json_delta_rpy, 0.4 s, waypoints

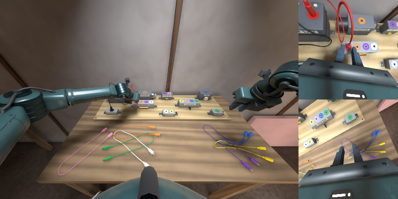R 436 -384 214, 41 -11 -91, -26 -97 0, 26. L 651 98 96, 65 -16 -75, -24 -97 1, 21. Base. Head 0 38. Camera 116 0 513, 79 0 -62, 0 -100 0

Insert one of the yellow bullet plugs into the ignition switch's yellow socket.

{"right": {"position": {"x": 0.0, "y": -0.2, "z": 0.1}}, "left": {"position": {"x": -30.4, "y": -9.5, "z": 32.2}, "rotation": {"roll": 1.8, "pitch": 8.5, "yaw": 14.9}, "grip": 0.24}, "base": {"forward": 0.0, "left": -0.1, "turn_left": 0.0}}
